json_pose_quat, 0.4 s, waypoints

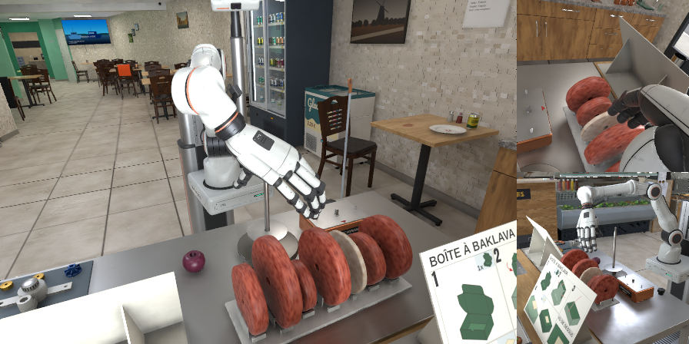R 641 -76 237, -25 18 -95, 76 65 -7, 136, tips 21 -34 164, 30 164 168, 5 164 169, -18 163 164, -40 154 141. Camera 1181 -394 571, -82 41 -40, 46 88 -4
{"arm": {"position": [0.641, -0.076, 0.237], "rotation": [0.153, -0.418, -0.895, -0.031], "gripper": 0.136, "thumb": [0.021, -0.034, 0.164], "index": [0.030, 0.164, 0.168], "middle": [0.005, 0.164, 0.169], "ring": [-0.018, 0.163, 0.164], "little": [-0.040, 0.154, 0.141]}}

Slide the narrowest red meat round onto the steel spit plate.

{"arm": {"position": [0.704, -0.078, 0.228], "rotation": [0.111, -0.536, -0.836, 0.034], "thumb": [0.021, -0.026, 0.169], "index": [0.030, 0.143, 0.178], "middle": [0.005, 0.143, 0.178], "ring": [-0.018, 0.144, 0.173], "little": [-0.040, 0.146, 0.147]}}
